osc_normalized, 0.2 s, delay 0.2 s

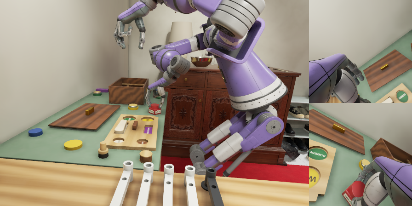R 360 102 803, 0 0 -100, 93 -38 0, 34, tips 15 21 124, 24 71 125, 6 71 125, -10 43 56. L 441 297 1072, 0 0 -100, -100 2 0, 45, tips 15 -9 125, 21 -71 127, 4 -67 126, -10 -40 66. Base. Camera 285 1036 1072, 8 -96 -27, -100 -9 4

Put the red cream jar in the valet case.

[0.000, -0.002, 0.156, 0.000, 0.000, 0.000, 0.59, 0.000, 0.000, 0.000, 0.000, 0.000, 0.000, 0.000, 0.000, 0.000, 0.000, 0.000, 0.000, 0.000, 0.000, 0.000, 0.000, 0.000, 0.000, 0.07, 0.000, 0.000, 0.000, 0.000, 0.000, 0.000, 0.000, 0.000, 0.000, 0.000, 0.000, 0.000, 0.000, 0.000, 0.000]
